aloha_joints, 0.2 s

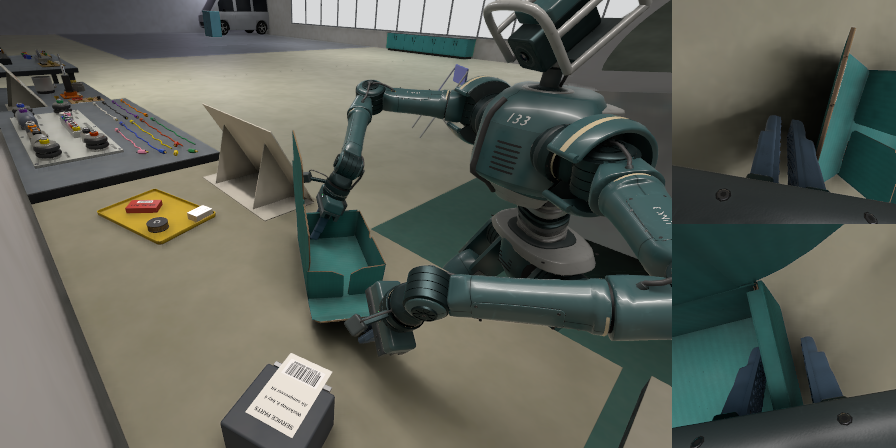R joints 93 28 -113 100 -118 62 -98, 525 -103 26, 41 0 -91, 1 -100 0, 32. L joints 76 73 -92 103 -78 49 -152, 472 290 43, 27 -46 -85, 4 -87 49, 8. Torso joints 349. Base. Camera 610 747 554, -14 -85 -51, -99 15 3
[1.326, 1.267, -1.612, 1.792, -1.356, 0.847, -2.661, 0.08, 1.618, 0.492, -1.979, 1.740, -2.054, 1.085, -1.706, 0.29, 0.349, 0.000, 0.000, 0.000]

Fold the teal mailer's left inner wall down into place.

[1.324, 1.243, -1.611, 1.807, -1.381, 0.836, -2.618, 0.11, 1.607, 0.489, -1.988, 1.737, -2.078, 1.077, -1.693, 0.29, 0.348, 0.000, 0.000, 0.000]
